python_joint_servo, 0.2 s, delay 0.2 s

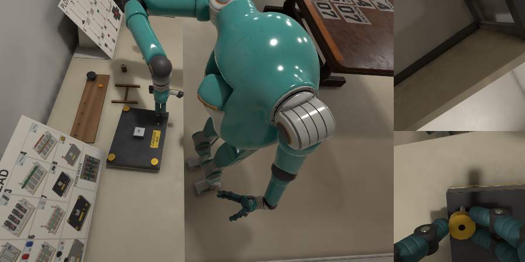R joints 81 50 -82 132 -108 83 -148, 294 -100 844, 0 -1 -100, 37 93 -1, 18, tips 0 -18 146, 12 17 147, -12 18 146. L joints -11 4 36 25 -42 104 -107, 102 323 610, 97 -19 14, 7 81 58, 126, tips 0 75 145, 12 -74 147, -12 -74 147. Torso joints 469. Base. Camera 380 392 1544, -24 -44 -86, -95 30 12
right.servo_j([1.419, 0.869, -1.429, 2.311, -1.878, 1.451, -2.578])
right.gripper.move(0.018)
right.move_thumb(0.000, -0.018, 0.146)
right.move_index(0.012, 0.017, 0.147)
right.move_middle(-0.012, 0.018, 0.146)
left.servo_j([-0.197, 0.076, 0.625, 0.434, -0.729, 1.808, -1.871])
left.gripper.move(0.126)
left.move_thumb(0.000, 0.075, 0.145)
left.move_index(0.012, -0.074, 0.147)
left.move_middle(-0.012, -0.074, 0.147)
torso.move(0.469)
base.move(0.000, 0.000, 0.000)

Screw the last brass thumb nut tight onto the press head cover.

right.servo_j([1.416, 0.859, -1.430, 2.310, -1.882, 1.454, -2.570])
right.gripper.move(0.003)
right.move_thumb(0.000, -0.014, 0.144)
right.move_index(0.012, 0.014, 0.146)
right.move_middle(-0.012, 0.016, 0.145)
left.servo_j([-0.196, 0.077, 0.625, 0.433, -0.729, 1.808, -1.871])
